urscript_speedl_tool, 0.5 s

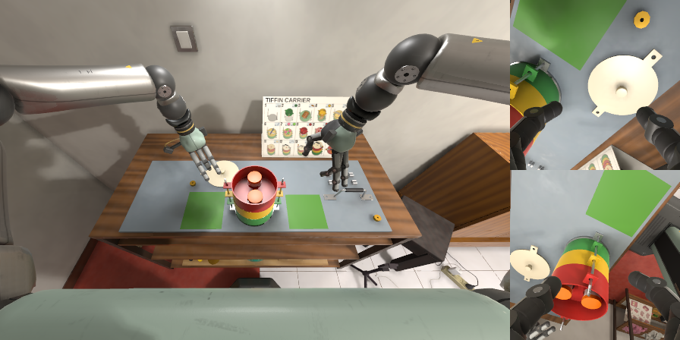R 190 415 354, -31 95 -3, 49 13 -86, 68, tips 0 -44 145, 23 103 129, 0 42 147, -23 102 129. L -193 508 440, 19 98 -4, -49 13 86, 76, tips 0 52 145, 23 -101 131, 0 -41 147, -23 -100 132. Base. Head 0 52. Camera 698, 0 79 61, 100 0 0

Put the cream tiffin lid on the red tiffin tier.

speedl(in_tool([0.101, 0.016, -0.033, 0.05, -0.13, 0.48]), a=5) # right
rq_move(115) # right
set_thumb([0.000, 0.000, 0.000]) # right
set_index([0.000, 0.000, 0.000]) # right
set_middle([0.000, 0.002, 0.000]) # right
set_ring([0.000, 0.000, 0.000]) # right
speedl(in_tool([-0.077, 0.054, 0.128, -0.23, 0.10, -1.27]), a=5) # left
rq_move(154) # left
set_thumb([0.000, -0.024, 0.001]) # left
set_index([0.000, 0.000, 0.000]) # left
set_middle([0.000, 0.011, 0.000]) # left
set_ring([0.000, 0.000, 0.000]) # left
set_base([0.000, 0.000, 0.000])
set_head([0.00, 0.00])
